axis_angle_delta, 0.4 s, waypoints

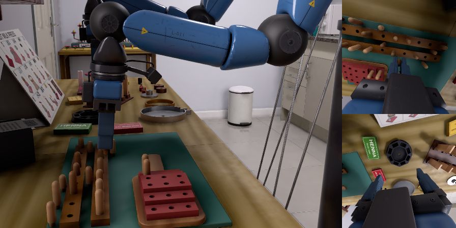R 583 -262 165, 0 0 -100, 0 -100 0, 94. L 570 174 79, 9 0 -100, -2 -100 0, 11. Base. Camera 569 869 316, -18 -95 -26, -98 18 0

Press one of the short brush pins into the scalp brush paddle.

right position: 0.0 0.0 0.1; rotation: -0.83 -0.43 -0.35 0.1
left position: -5.0 7.9 2.0; rotation: 0.11 0.55 -0.82 0.7; gripper: 0.0
base: 0.0 0.0 0.0
